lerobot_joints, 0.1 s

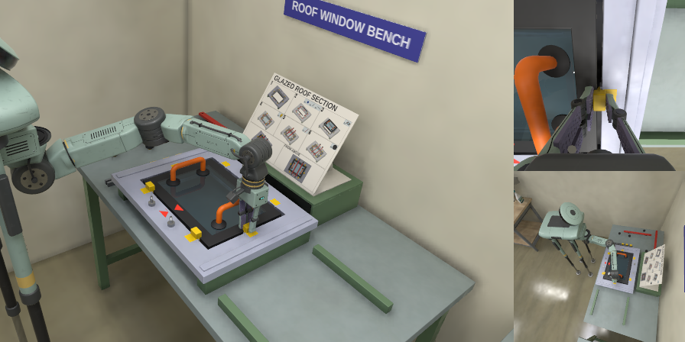R joints 17 106 92 64 -105 -94 -75, 634 -485 111, 0 0 -100, -12 -99 0, 19. Torso joints 604. Base. Camera -147 -1172 953, 64 55 -53, 69 -72 8
{"j1.pos": 17.1, "j2.pos": 105.6, "j3.pos": 92.5, "j4.pos": 64.2, "j5.pos": -105.0, "j6.pos": -94.5, "j7.pos": -74.6, "grip.pos": 16, "t1.pos": 604.4, "forward.pos": 0.0, "left.pos": 0.0, "turn_left.pos": 0.0}

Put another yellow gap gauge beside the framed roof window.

{"j1.pos": 17.2, "j2.pos": 105.9, "j3.pos": 92.1, "j4.pos": 63.9, "j5.pos": -105.1, "j6.pos": -95.0, "j7.pos": -74.5, "grip.pos": 26, "t1.pos": 604.3, "forward.pos": 0.1, "left.pos": 0.0, "turn_left.pos": 0.0}
